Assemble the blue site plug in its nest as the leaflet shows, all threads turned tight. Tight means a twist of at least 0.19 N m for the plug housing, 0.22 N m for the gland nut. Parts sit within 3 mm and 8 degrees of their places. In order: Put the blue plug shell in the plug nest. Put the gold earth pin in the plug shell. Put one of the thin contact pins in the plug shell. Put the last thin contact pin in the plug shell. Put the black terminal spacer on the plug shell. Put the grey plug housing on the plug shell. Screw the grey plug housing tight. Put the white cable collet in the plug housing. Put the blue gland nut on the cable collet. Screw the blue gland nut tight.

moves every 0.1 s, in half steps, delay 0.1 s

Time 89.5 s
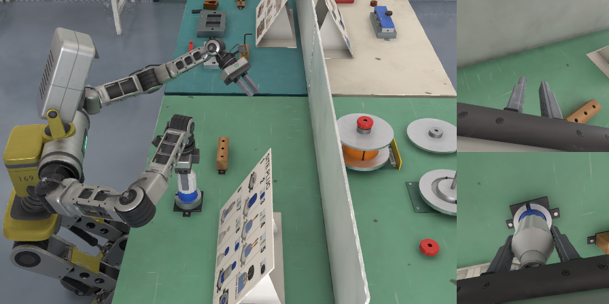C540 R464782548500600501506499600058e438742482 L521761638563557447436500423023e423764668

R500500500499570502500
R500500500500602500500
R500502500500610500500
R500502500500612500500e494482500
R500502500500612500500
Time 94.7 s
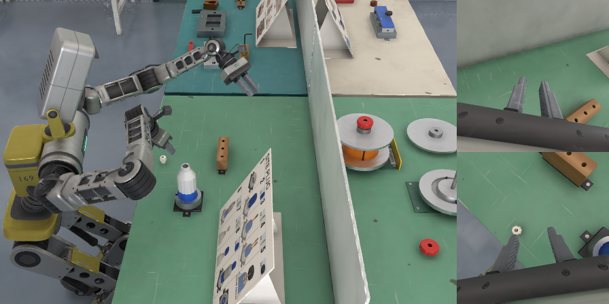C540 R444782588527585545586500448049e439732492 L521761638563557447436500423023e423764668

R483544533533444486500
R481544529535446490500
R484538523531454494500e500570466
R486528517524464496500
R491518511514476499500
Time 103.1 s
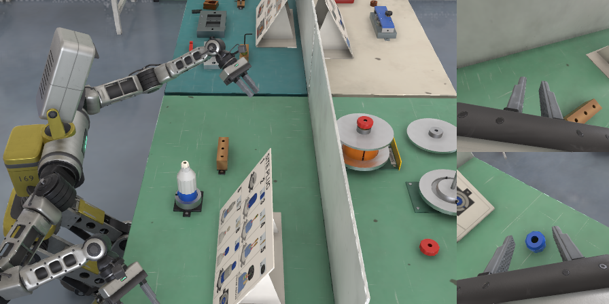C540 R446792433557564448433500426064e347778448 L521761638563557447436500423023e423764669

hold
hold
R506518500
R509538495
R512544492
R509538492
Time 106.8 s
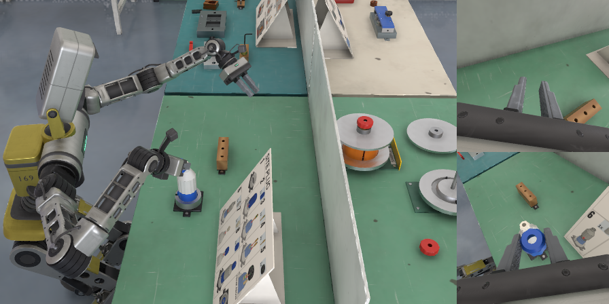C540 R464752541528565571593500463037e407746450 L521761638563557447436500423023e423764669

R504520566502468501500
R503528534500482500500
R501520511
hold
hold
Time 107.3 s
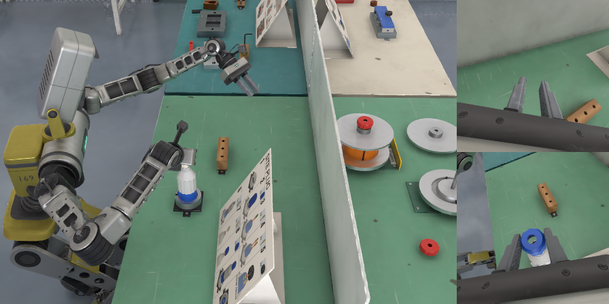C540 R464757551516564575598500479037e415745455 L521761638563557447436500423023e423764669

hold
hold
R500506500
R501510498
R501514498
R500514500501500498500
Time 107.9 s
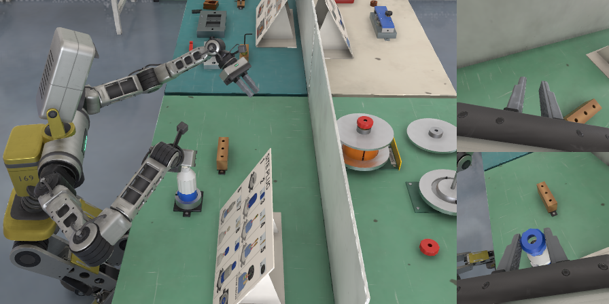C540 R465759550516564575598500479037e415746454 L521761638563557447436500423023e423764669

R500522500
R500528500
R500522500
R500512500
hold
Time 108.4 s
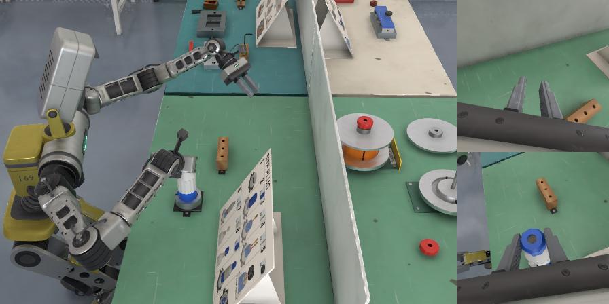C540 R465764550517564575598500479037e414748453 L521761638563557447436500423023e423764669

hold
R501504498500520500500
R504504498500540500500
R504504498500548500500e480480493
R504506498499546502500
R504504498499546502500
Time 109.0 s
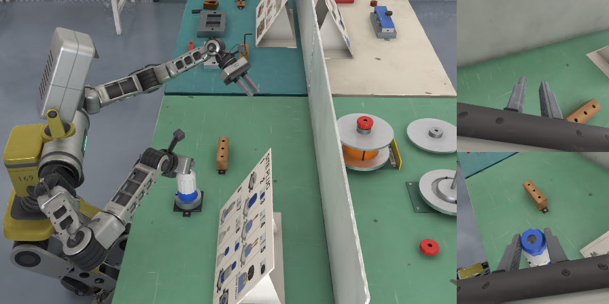C540 R465764550534564569590500457037e411746452 L521761638563557447436500423023e423764669

R503506497499548502500
R503506497499548502500
R503506497499544502500
R501506498500528500500
hold
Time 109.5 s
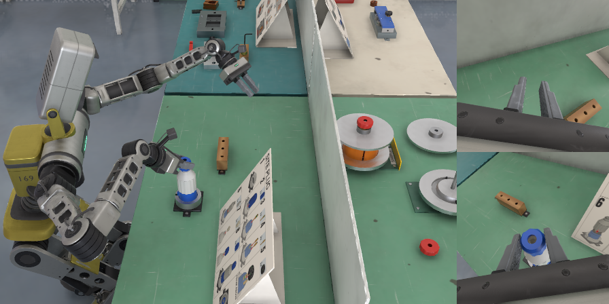C540 R466764549560564548563499422037e412739455 L521761638563557447436500423023e423764669

hold
hold
R500506500499502502517
hold
hold
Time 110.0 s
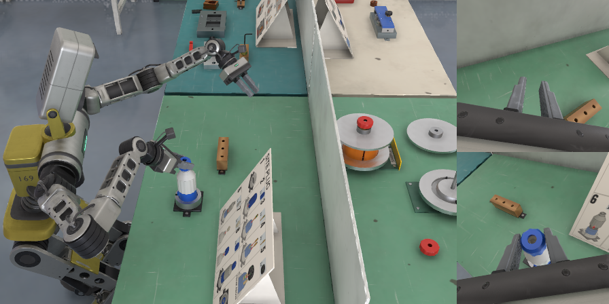C540 R466764549561564546561499420037e413739455 L521761638563557447436500423023e423764669

hold
hold
R500500500
R500500500494492508500
R498498499481476523500
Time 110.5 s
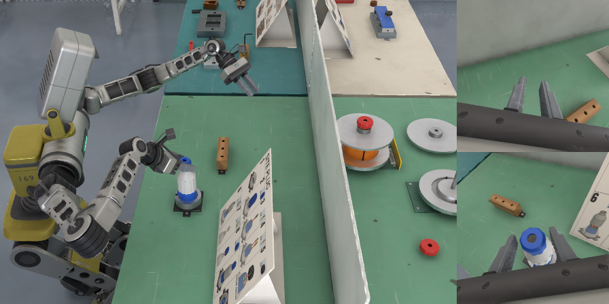C540 R466764549559566546562499422054e413738456 L521761638563557447436500423023e423764669

R496498499471462531500
R494500500466454531500
R494502500463446529500
R493504499459440523500
R494504498457434517500e544472563
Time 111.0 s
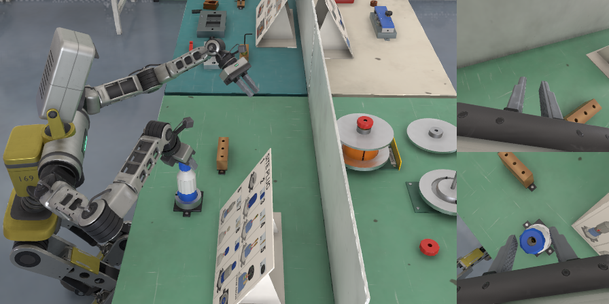C540 R465764549518591537590500457054e423733466 L521761638563557447436500423023e423764669

R495504496456428512500
R497504495454422505500
R498506493453416500500
R500504494463412495500
R500502497483410496500e513498524
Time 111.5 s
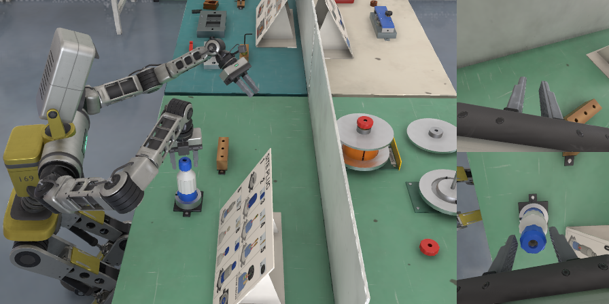C540 R464766548500600502595500530054e433728484 L521761638563557447436500423023e423764669

R501500498496408499500
R500500500500406500500
R500500500500406500500
R500500500500408500500e501504498
R500500500501428498500e493488499
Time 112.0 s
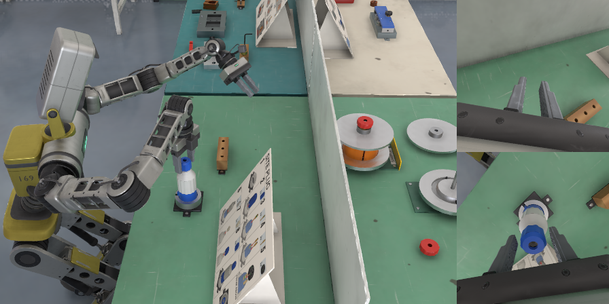C540 R464766547500600500539500592054e435730485 L521761638563557447436500423023e423764669

R500500500500464500500
R500500500500492500470
hold
hold
hold
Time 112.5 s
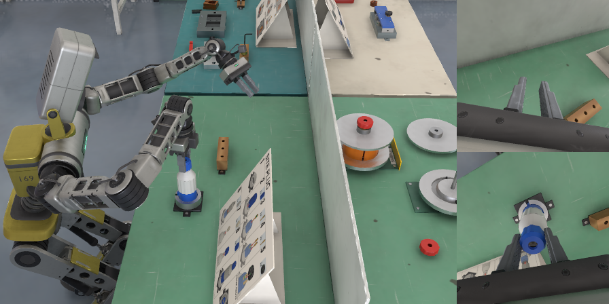C540 R464766548500600500524500597037e434729484 L521761638563557447436500423023e423764669

R500500500500526500500
R500500500500570500500
R500500500500600500500e490480499
R500500500500612500500
R500500500500614500500
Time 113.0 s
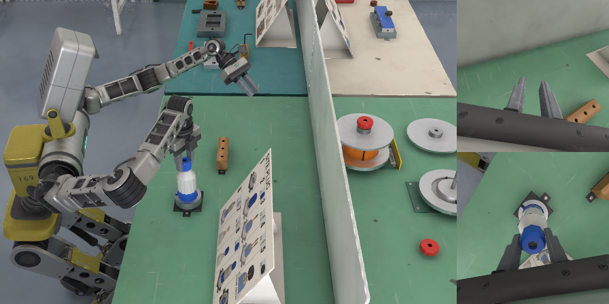C540 R464766548500600500578500562037e433726484 L521761638563557447436500423023e423764669

R500500500500612500500e486478501
R500500500500612500500
R500500500500614500500
R500500500500614500500
R498500499500612500500e483474504
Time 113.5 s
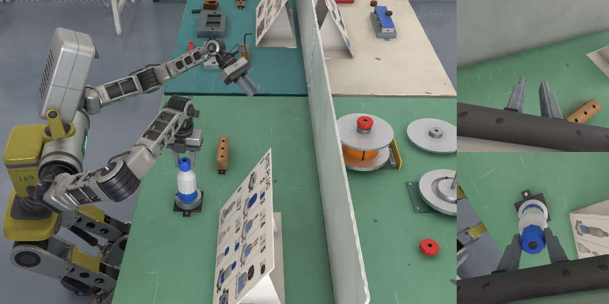C540 R464766548500600500593500463037e429721485 L521761638563557447436500423023e423764669

R498500499500612500500
R500500500500614500500
R500500500500614500500
R500500500500612500500e483474511
R500500500500612500500
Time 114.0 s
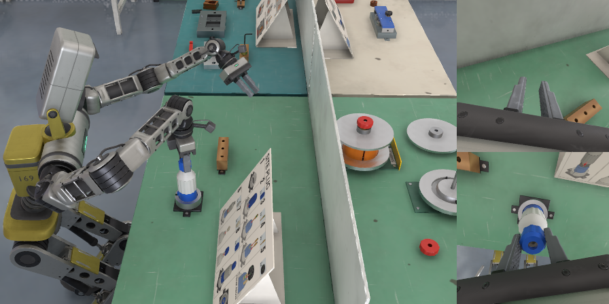C540 R464766548500600500514500401037e425714487 L521761638563557447436500423023e423764669

R500500500500614500500
R500500500500614500500
R500500500500612500500e479470516
R500500500500612500500e485480511
R500500500500614500500e495494503
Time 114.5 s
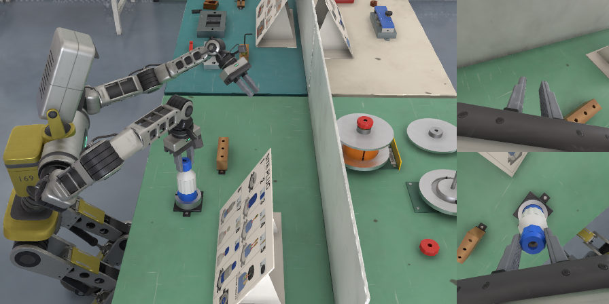C540 R464766548500600500421500439037e420708490 L521761638563557447436500423023e423764669

R500500500500614500500e499498502
R500500500500612500500
R500500500500588500500
R500500500500544500500
hold
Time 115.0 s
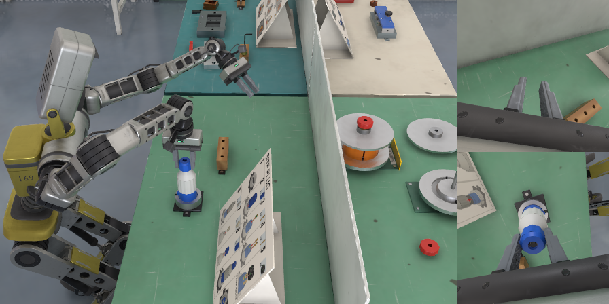C540 R464766547500600500401500517037e419705492 L521761638563557447436500423023e423764669

hold
R500500500500500500517
hold
hold
hold
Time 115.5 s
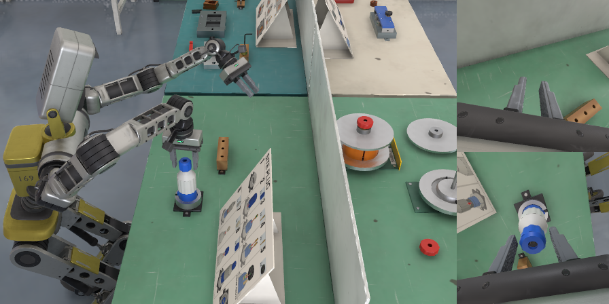C540 R464766547500600500402500518054e419705492 L521761638563557447436500423023e423764669

R500500500500492500500
R500500500500454500500
R500500500500416500500
R500500500500398500500
R500500500500394500500
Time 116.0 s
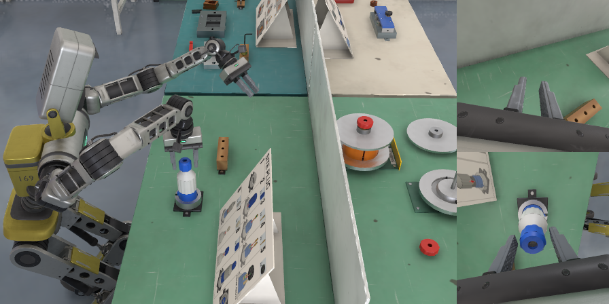C540 R464766547500600500406500466054e422709489 L521761638563557447436500423023e423764669

R500500500500392500500
R500500500500392500500e515520492
R500500500500394500500
R500500500500394500500
R500500500500392500500
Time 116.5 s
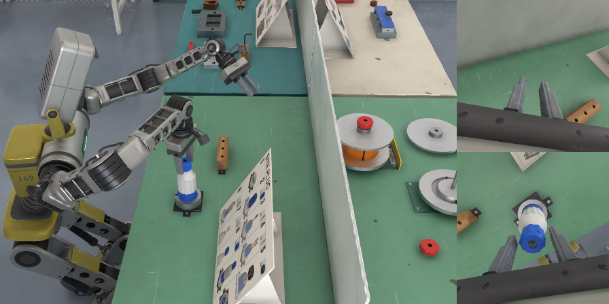C540 R464766548500600500478500402054e426716486 L521761638563557447436500423023e423764669

R500500500500392500500
R500500500500394500500e511518496
R500500500500394500500
R500500500500394500500
R500502500500394500500
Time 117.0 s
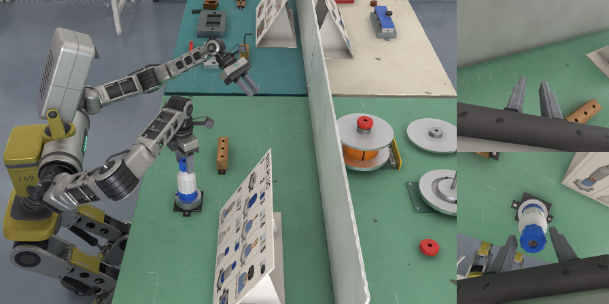C540 R464766548500600500570500429054e430722485 L521761638563557447436500423023e423764669

R500502500500392500500e510516498
R500500500500392500500
R500500500500394500500
R500500500500394500500
R500500500500392500500
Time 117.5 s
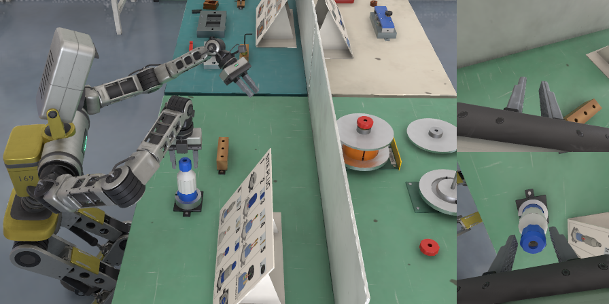C540 R464766548500600500599500511054e433726484 L521761638563557447436500423023e423764669

R500500500500392500500e507514501
R500500500500394500500
R500500500500402500500
R500500500500438500500
R500500500500476500470
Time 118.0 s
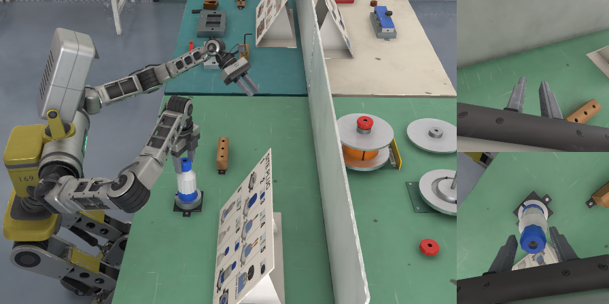C540 R464766547500600500548500588054e435731484 L521761638563557447436500423023e423764669

hold
hold
hold
R500500500500508500500
R500500500500548500500
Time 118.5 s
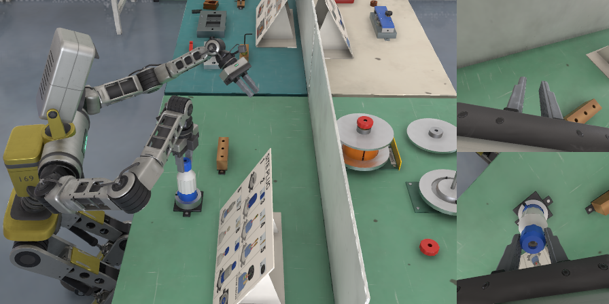C540 R464766548500600500548500588038e435731484 L521761638563557447436500423023e423764669

R500500500500590500500e490480499
R500500500500610500500
R500500500500612500500
R500500500500612500500
R500500500500614500500e487478500
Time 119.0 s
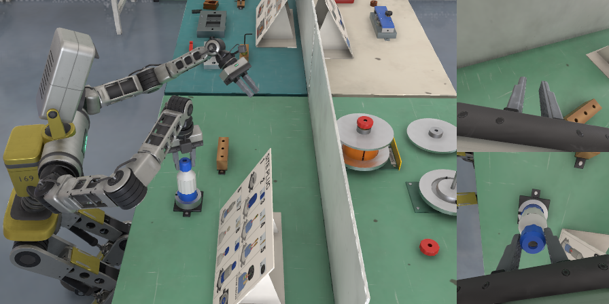C540 R464766548500600500599500512038e433727484 L521761638563557447436500423023e423764669

R500500500500614500500
R498500499500612500500
R498500499500612500500
R500500500500614500500e485474503
R500500500500614500500
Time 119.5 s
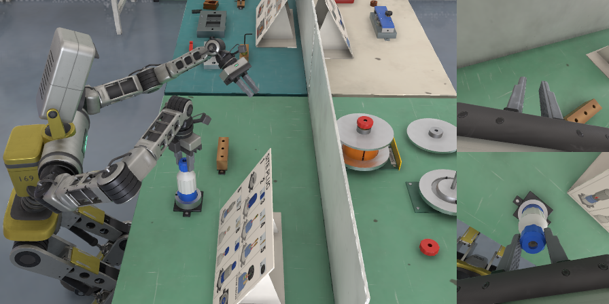C540 R464766547500600500559500419038e430721485 L521761638563557447436500423023e423764669

R500500500500612500500
R500500500500612500500
R500500500500614500500e482474509
R500500500500614500500
R500500500500612500500
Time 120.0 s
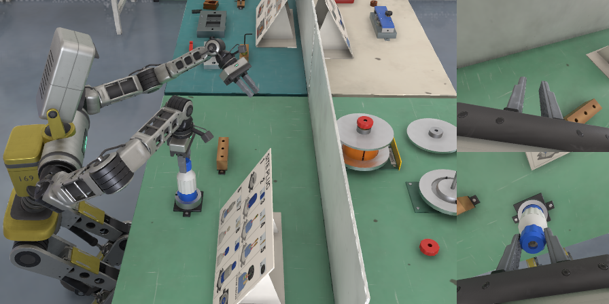C540 R464766547500600500459500409038e425715487 L521761638563557447436500423023e423764669

R500500500500612500500
R500500500500614500500e480472515
R500500500500614500500
R499500502500612500500
R500500500500612500500
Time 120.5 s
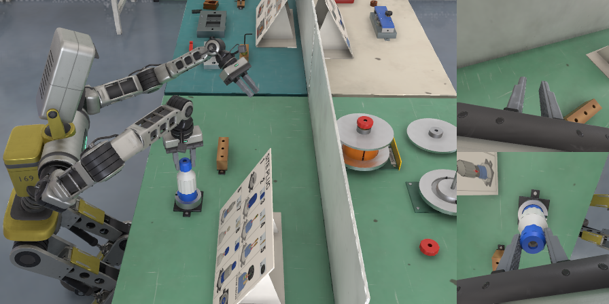C540 R464766548500600500400500490038e420708490 L521761638563557447436500423023e423764669

R500500500500606500500
R500500500500566500500
R500500500500524500500
hold
hold
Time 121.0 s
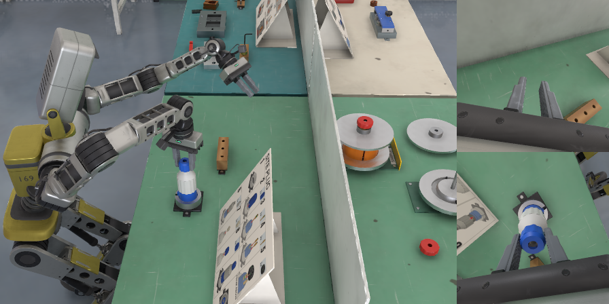C540 R464766548500600500408500540038e418705492 L521761638563557447436500423023e423764669

R500500500500500500516
hold
hold
hold
R500500500500492500500
R500500500500452500500e505506494
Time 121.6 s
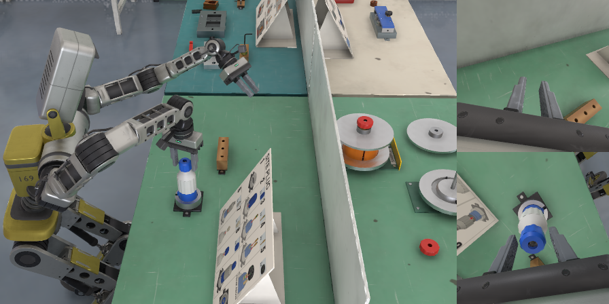C540 R464766548500600500408500540054e418705492 L521761638563557447436500423023e423764669

R500500500500410500500
R500500500500392500500
R500500500500388500500
R500500500500388500500
R500500500500388500500
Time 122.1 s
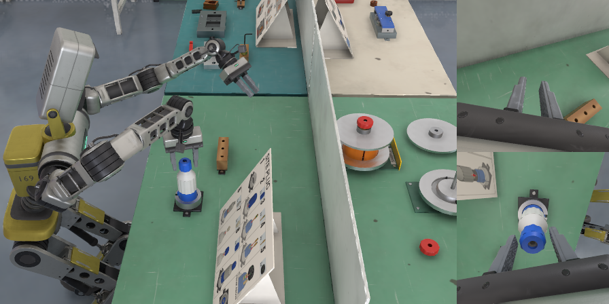C540 R464766548500600500410500456054e423711488 L521761638563557447436500423023e423764669

R500500500500388500500e516522490
R500500500500388500500
R500500500500388500500
R500500500500388500500
R500500500500388500500e512520495
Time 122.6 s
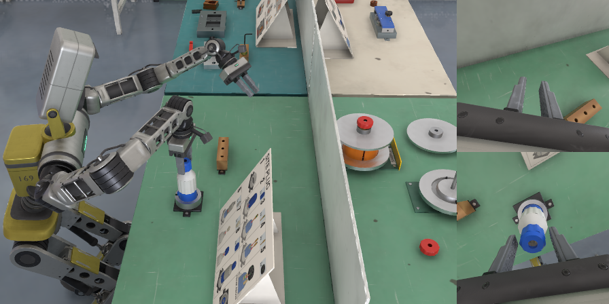C540 R464766548500600500493500400054e428718486 L521761638563557447436500423023e423764669

R500500500500388500500
R500500500500386500500
R500502500500386500500
R500502500500388500500e510518498
R500500500500388500500
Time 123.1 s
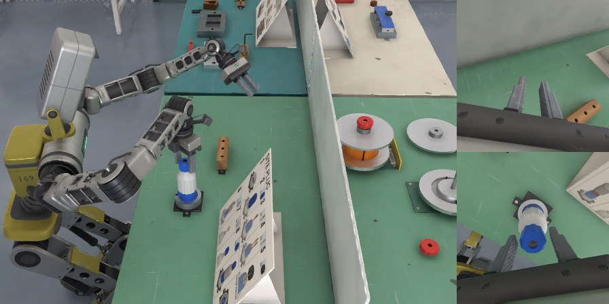C540 R464766548500600500583500445054e431724485 L521761638563557447436500423023e423764669

R500498500500388500500
R500500500500388500500
R500500500500388500500e510516498
R500500500500388500500
R500500500500388500500
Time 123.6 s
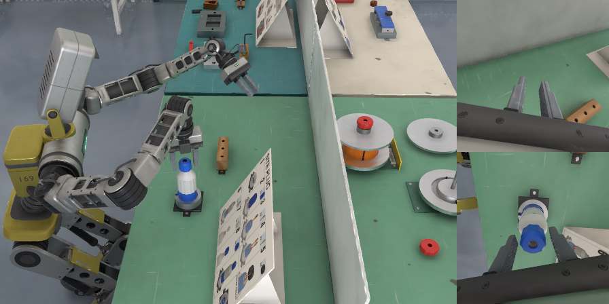C540 R464766548500600500590500544054e434729484 L521761638563557447436500423023e423764669

R500502500500394500500
R500500500500434500500
R500500500500476500470
hold
hold
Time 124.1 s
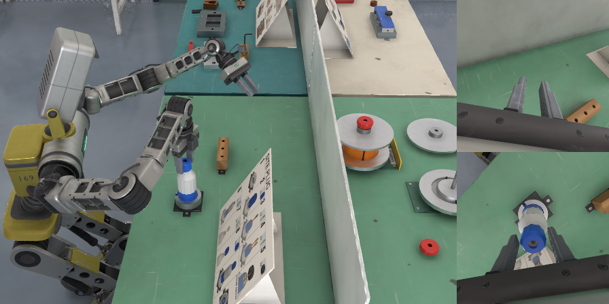C540 R464766547500600500547500588038e436732484 L521761638563557447436500423023e423764669

hold
R500502500500508500500e494492498
R500502500500548500500
R500502500500590500500
R500502500500608500500
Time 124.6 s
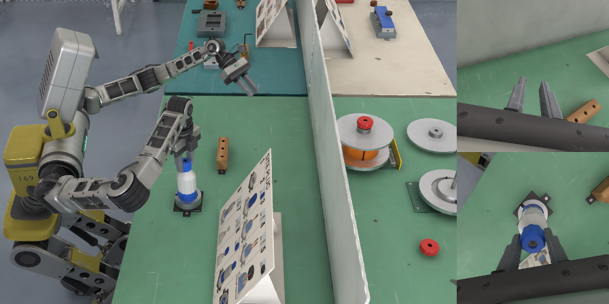C540 R464766548500600500574500567038e435730484 L521761638563557447436500423023e423764669

R500502500500612500500e490480499
R500502500500614500500
R500502500500614500500
R500502500500612500500e487480500
R500502500500612500500
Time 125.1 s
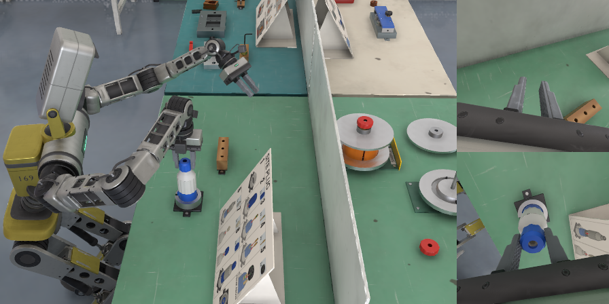C540 R464766548500600500595500469038e432725484 L521761638563557447436500423023e423764669

R500502500500614500500
R500502500500614500500e485478503
R500502500500614500500
R500502500500612500500
R500500500500612500500
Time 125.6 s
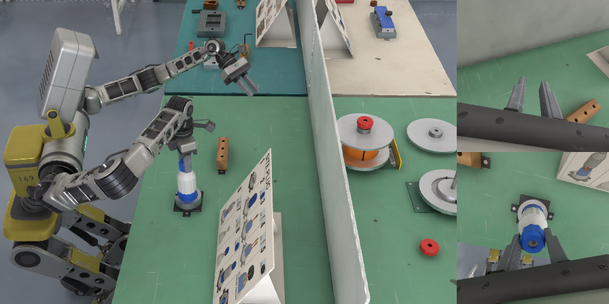C540 R464766548500600500520500402038e428719485 L521761638563557447436500423023e423764669

R500500500500614500500e482474506
R500500500500614500500
R500500500500612500500
R500500500500612500500
R500500500500614500500e480470512
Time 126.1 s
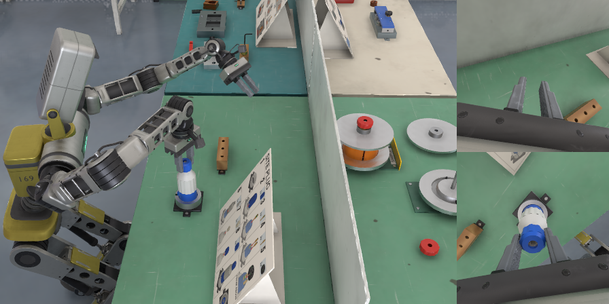C540 R464766548500600500425500434038e424713487 L521761638563557447436500423023e423764669

R500500500500614500500
R500500500500612500500
R500500500500612500500
R500500500500606500500
R500500500500566500500
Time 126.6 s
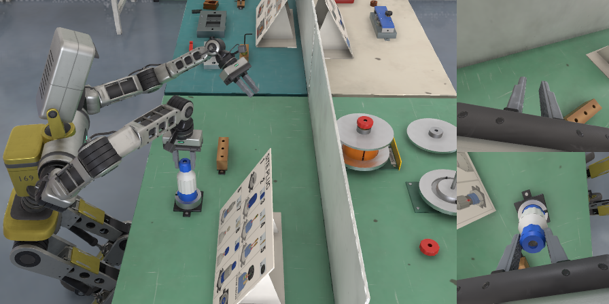C540 R464766548500600500405500532038e419706492 L521761638563557447436500423023e423764669

R500500500500524500500
hold
hold
R500500500500500500516
hold
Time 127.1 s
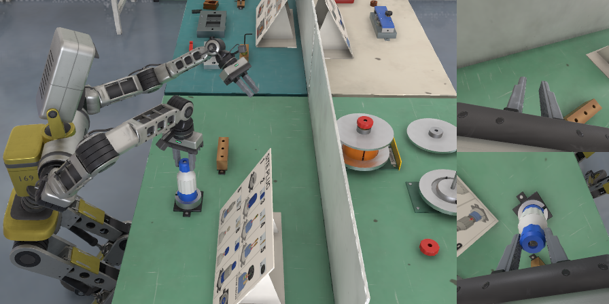C540 R464766548500600500409500542040e418705492 L521761638563557447436500423023e423764669

hold
hold
R500500500500492500500
R500500500500454500500
R500500500500412500500e513518487
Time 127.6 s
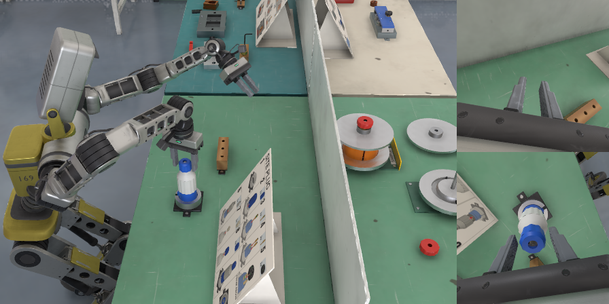C540 R464766548500600500404500528054e419706491 L521761638563557447436500423023e423764669

R500500500500394500500
R500500500500390500500
R500502500500390500500
R500502500500390500500
R500500500500390500500
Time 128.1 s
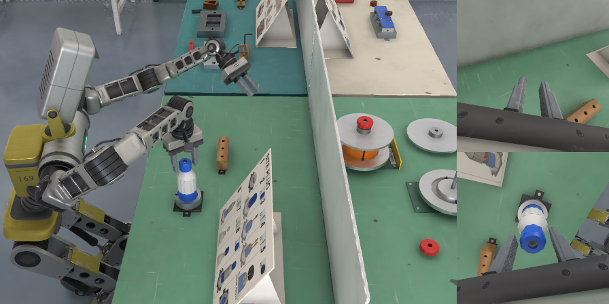C540 R464767548500600500425500434054e424713487 L521761638563557447436500423023e423764669

R500500500500390500500e513520490
R500500500500390500500
R500500500500390500500
R500502500500390500500
R500500500501390498500e511520493
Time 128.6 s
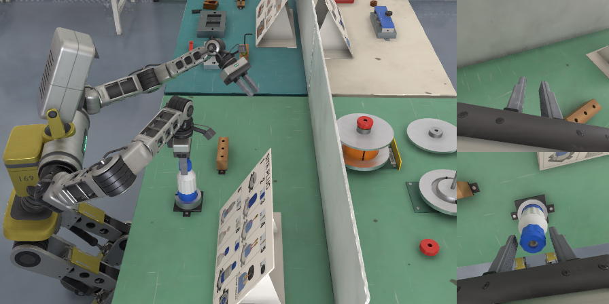C540 R464767548500600500518500402054e429719485 L521761638563557447436500423023e423764669

R500500500501390498500
R500500500500390500500
R500502500500390500500
R500500500500390500500e510516498
R500500500500390500500
